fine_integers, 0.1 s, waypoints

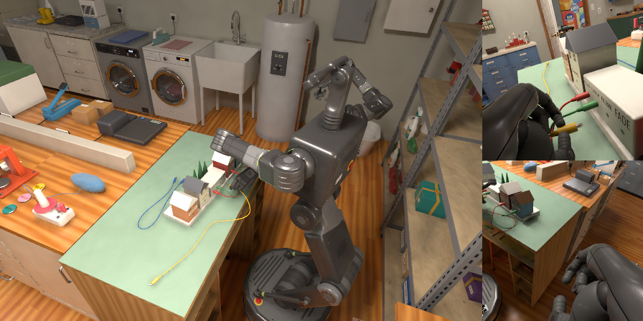R 252 -565 1132, -20 35 -92, 87 50 0, 8, tips 18 30 106, 18 64 108, 6 43 74, -10 40 66, -22 39 60. L 340 106 905, 40 39 -83, 18 -92 -35, 1, tips 18 -35 107, 19 -56 108, 7 -45 63, -10 -43 56, -22 -42 51. Base. Camera -291 849 1865, 48 -61 -63, -78 -63 2
25198,-56515,113183,-13896,-23967,-2964,821,1790,3027,10624,1754,6386,10824,638,4308,7374,-995,3995,6596,-2150,3864,5978,34010,10595,90454,-26789,-1397,-6214,57,1789,-3460,10657,1853,-5555,10834,667,-4479,6262,-1028,-4275,5573,-2202,-4200,5125,0,0,0

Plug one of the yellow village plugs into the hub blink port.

25187,-56563,113134,-13762,-24021,-2955,866,1740,2950,10632,1743,6388,10833,633,4304,7384,-1000,3994,6549,-2128,3861,5984,34057,10591,90151,-26845,-1548,-6254,123,1873,-4205,10357,1967,-4860,10474,668,-4487,6263,-1041,-4301,5539,-2124,-4087,5257,8,20,-5
